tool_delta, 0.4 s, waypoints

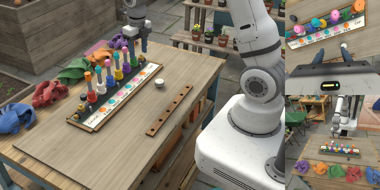R -38 558 1013, 0 100 0, 70 0 71, 56. Base. Camera 752, -2 61 80, 100 4 0

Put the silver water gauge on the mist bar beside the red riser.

R454562574500500536500 B500500500
